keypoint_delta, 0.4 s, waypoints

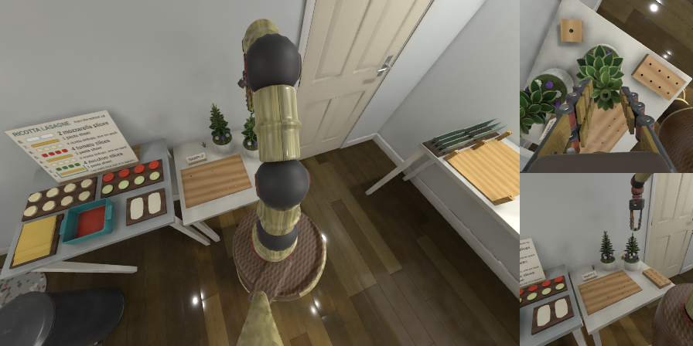R -25 593 743, 0 100 0, 81 0 -59, 36. Base. Camera 959, 0 86 51, 100 0 0

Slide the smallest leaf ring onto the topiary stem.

R482513500504501498497501503 B500500500
